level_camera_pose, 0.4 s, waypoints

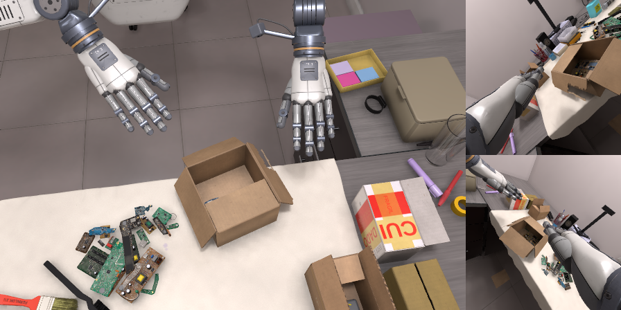R -181 624 488, 20 98 -4, 63 -16 -76, 29, tips 56 103 74, 26 140 101, 5 154 102, -17 145 98, -39 121 88. L 139 694 485, 6 97 -24, 5 24 97, 28, tips 56 -104 74, 26 -141 100, 4 -153 102, -18 -144 98, -39 -121 88. Camera 1584, 0 86 50, 100 0 0
R455656372520598496563484424029t500500500i500500500m500500500r500500500l500500500 L535673371506597476505524597028t500500500i500500500m500500500r500500500l500500500

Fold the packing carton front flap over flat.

R461688390532595501583472451029t500500501i501502497l500502497 L538694367508592462516537592029t500500501i501497496l499498497
